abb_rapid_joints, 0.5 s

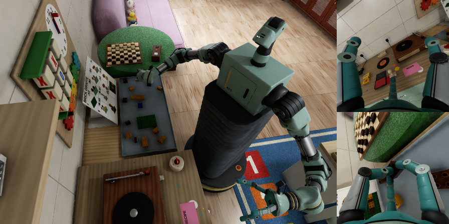R joints -10 56 -1 97 42 -116 -39, 302 -706 67, -7 -78 -62, 5 62 -79, 16, tips 0 -7 138, 20 3 143, -20 3 143. L joints -16 44 38 121 -91 55 -142, 449 378 348, 84 -53 -7, -53 -85 3, 142, tips 0 82 147, 71 -41 147, -71 -41 147. Torso joints 372. Base. Camera 802 335 1138, -36 -47 -80, -82 57 3
T_ROB_R: MoveAbsJ [-10.3,56.2,-0.9,97.2,42.4,-115.5,-38.6], vmax, fine, tool0;
T_ROB_R: g_MoveTo 15.9;
T_ROB_R: Set_thumb [0.0,-6.6,138.3];
T_ROB_R: Set_index [20.4,3.0,143.4];
T_ROB_R: Set_middle [-20.4,3.2,143.4];
T_ROB_L: MoveAbsJ [-16.3,44.4,38.0,121.3,-90.9,54.6,-142.3], vmax, fine, tool0;
T_ROB_L: g_MoveTo 142.1;
T_ROB_L: Set_thumb [0.0,82.0,146.6];
T_ROB_L: Set_index [71.1,-41.0,146.5];
T_ROB_L: Set_middle [-71.1,-41.0,146.5];
Set_torso [372.4];
Set_base [0.0,0.0,0.0];

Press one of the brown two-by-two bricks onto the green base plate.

T_ROB_R: MoveAbsJ [-14.9,56.4,-6.9,118.9,38.4,-118.2,-41.4], vmax, fine, tool0;
T_ROB_R: g_MoveTo 0.9;
T_ROB_R: Set_thumb [0.0,-1.6,135.3];
T_ROB_R: Set_index [-15.6,-3.9,120.4];
T_ROB_R: Set_middle [15.6,-3.9,120.4];
T_ROB_L: MoveAbsJ [-16.3,44.4,37.9,121.3,-91.0,54.6,-142.2], vmax, fine, tool0;
Set_base [0.1,-0.1,0.0];
